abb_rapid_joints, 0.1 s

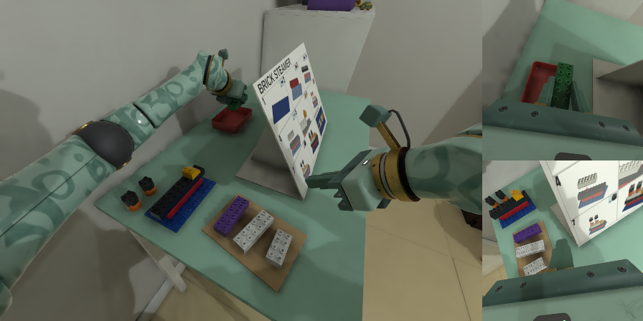R joints 91 40 -61 127 -134 82 -1, 533 -35 116, 36 61 -70, 86 -51 0, 0. L joints 98 24 -56 55 -149 68 -1, 862 233 107, 75 -12 -66, -15 -99 1, 31. Torso joints 119. Base. Camera 257 25 393, 71 23 -67, 31 -95 0
T_ROB_R: MoveAbsJ [91.0,40.4,-61.1,127.1,-133.8,81.9,-0.5], vmax, fine, tool0;
T_ROB_R: g_MoveTo 0.0;
T_ROB_L: MoveAbsJ [97.6,24.1,-55.7,55.2,-148.7,67.9,-1.4], vmax, fine, tool0;
T_ROB_L: g_MoveTo 30.6;
Set_torso [119.0];
Set_base [0.0,0.0,0.0];

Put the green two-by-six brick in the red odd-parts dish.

T_ROB_R: MoveAbsJ [91.1,40.3,-61.1,127.0,-133.8,82.0,-0.5], vmax, fine, tool0;
T_ROB_L: MoveAbsJ [98.0,24.4,-57.7,52.8,-145.5,64.8,-1.8], vmax, fine, tool0;
T_ROB_L: g_MoveTo 0.1;
Set_base [0.0,0.1,0.0];
